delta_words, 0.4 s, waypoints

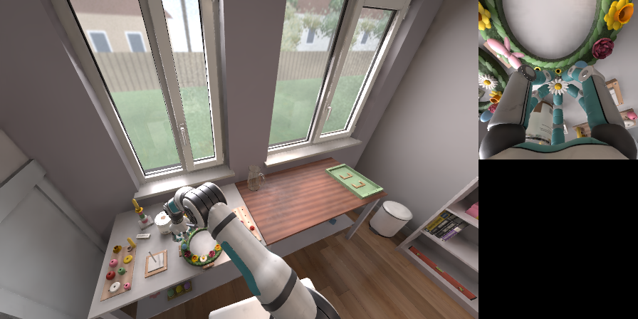R -318 886 500, 0 100 0, -91 0 -42, 29, tips 0 -23 146, 22 -7 146, 14 18 146, -13 17 146, -21 -7 145. Camera 964, 0 58 82, 100 0 0

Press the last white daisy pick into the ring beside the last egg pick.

R right 1 down 5 near 1 tipaway 0 close 15t500521488i471509481m482475480r518476480l529509481
